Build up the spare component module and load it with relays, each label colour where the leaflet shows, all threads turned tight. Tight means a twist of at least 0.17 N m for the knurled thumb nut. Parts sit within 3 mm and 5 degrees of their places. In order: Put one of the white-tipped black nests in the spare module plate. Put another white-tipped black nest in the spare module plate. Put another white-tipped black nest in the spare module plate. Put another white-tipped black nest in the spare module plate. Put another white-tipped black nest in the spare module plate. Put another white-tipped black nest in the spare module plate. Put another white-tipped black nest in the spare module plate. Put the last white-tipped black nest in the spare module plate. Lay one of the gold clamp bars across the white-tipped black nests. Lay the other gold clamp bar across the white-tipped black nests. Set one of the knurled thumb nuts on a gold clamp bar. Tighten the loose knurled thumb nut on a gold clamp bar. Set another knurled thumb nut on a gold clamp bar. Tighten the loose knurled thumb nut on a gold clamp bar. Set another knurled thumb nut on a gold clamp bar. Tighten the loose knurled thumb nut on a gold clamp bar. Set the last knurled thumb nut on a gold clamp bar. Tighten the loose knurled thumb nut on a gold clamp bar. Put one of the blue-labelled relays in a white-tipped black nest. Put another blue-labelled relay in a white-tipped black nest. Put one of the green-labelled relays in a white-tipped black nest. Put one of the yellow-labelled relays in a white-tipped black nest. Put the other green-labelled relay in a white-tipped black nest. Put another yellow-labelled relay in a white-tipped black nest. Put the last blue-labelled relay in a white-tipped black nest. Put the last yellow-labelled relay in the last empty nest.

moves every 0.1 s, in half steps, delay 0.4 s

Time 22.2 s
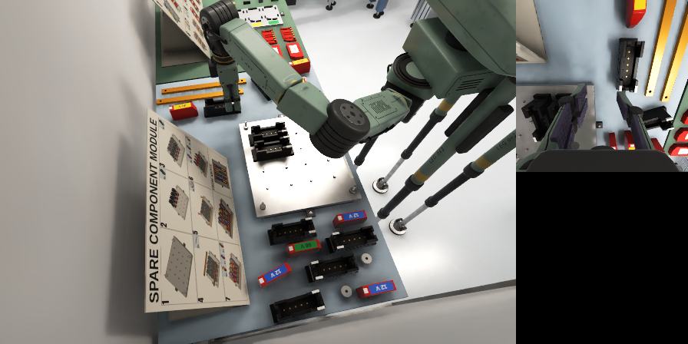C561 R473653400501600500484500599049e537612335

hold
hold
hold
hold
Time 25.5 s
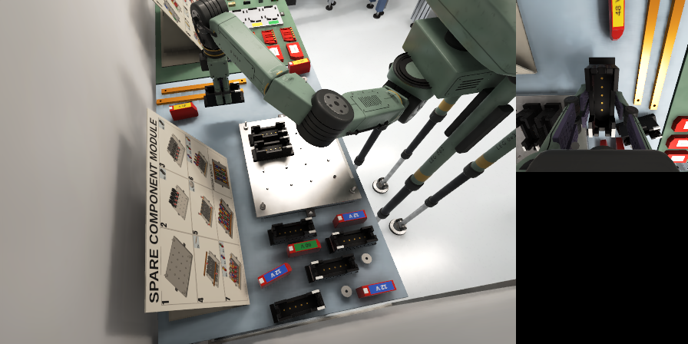C561 R470653402500600499484501599039e531613343

R571492400
R571492402
R571492400
R568494403
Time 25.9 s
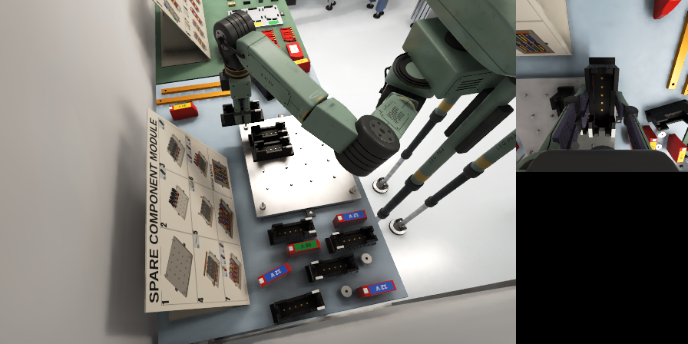C561 R485651380499600500484500599039e549612324

R557514421499498498500e584512469
R539536445e572496484
R519544470e542498492
R507544490e521510492
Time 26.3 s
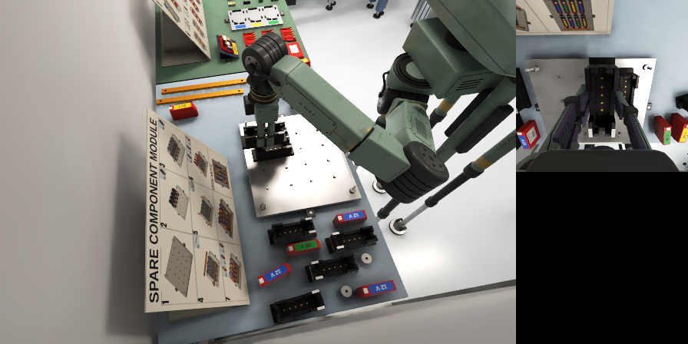C561 R501649359499600500483500599039e569616311

R501542498
R500536500
R500522500
hold
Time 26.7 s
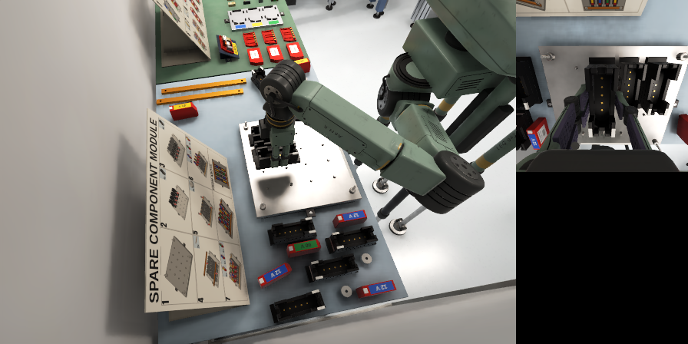C561 R508657348500600500483500598039e584617307

hold
hold
hold
R502506501
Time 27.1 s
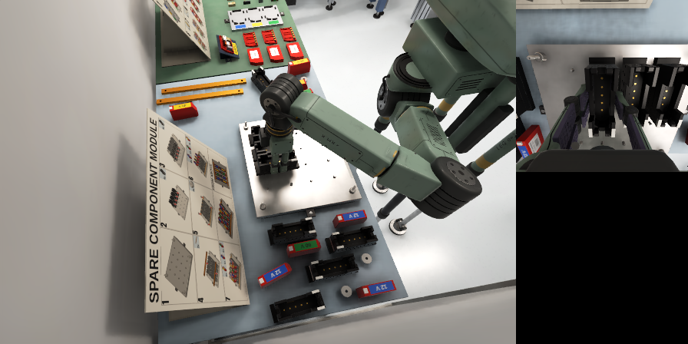C561 R508663348500600500483501598039e585621305

R504512501502500501500
R502514501
R500514500
R499516502
R499514502
R500508500
